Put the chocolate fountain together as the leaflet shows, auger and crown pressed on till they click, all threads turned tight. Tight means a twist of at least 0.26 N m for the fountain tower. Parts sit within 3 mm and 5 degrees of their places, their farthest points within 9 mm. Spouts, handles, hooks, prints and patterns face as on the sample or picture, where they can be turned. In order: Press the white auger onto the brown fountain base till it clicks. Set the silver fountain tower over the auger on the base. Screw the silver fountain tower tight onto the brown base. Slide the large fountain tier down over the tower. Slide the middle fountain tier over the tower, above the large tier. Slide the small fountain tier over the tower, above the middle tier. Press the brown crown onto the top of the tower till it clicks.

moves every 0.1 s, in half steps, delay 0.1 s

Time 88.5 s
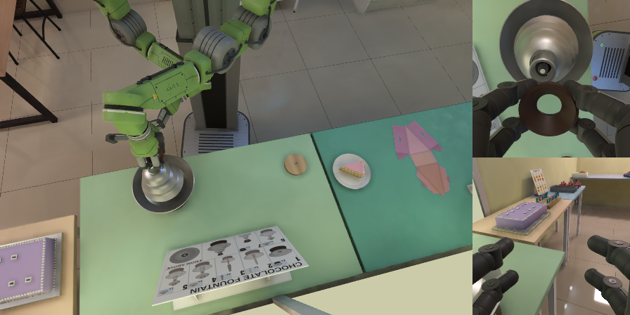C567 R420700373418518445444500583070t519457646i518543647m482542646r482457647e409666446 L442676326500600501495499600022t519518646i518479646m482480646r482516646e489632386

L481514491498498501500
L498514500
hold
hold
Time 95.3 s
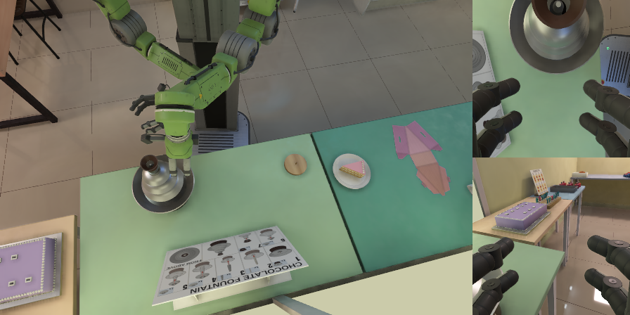C567 R420700373418518445444500583070t519457646i518543647m482542646r482457647e409667446 L464675324489599497494502600060t519538647i518462646m482462646r482538646e503638391

hold
hold
hold
hold
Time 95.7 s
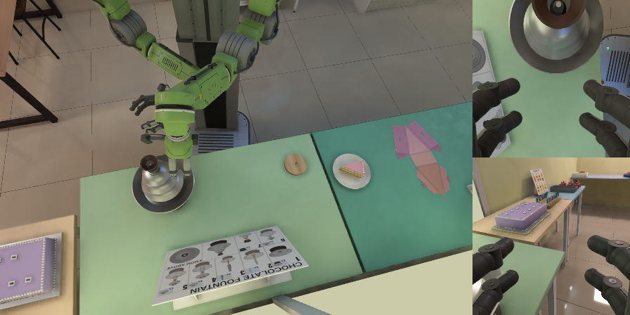C567 R420700373418518445444500583070t519457646i518543647m482542646r482457647e409667446 L464675324489599497494502600060t519538647i518462646m482462646r482538646e503638391

done
